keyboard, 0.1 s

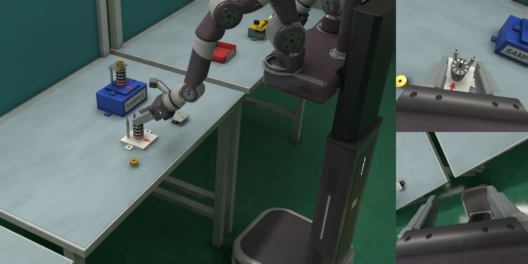R 347 866 1991, -43 90 2, 67 30 68, 94. L -169 979 1564, -77 60 22, 27 0 96, 52. Base. Camera 1925, 1 55 83, 100 -2 0

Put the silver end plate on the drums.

L> d12 r3 w8 k1 e1 l2
